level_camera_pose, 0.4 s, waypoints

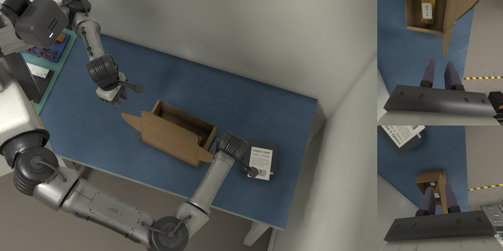R 166 1533 518, -6 99 14, -44 10 -89, 24. L -171 1524 714, 24 96 -14, -47 -1 -88, 24. Base. Camera 1780, 3 92 38, 100 -4 0
R541883379494599514456510411024 L457881429524596486453499412024 B500500500

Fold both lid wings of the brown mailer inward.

R538882384502600499456500410024 L455882426524596488455500410024
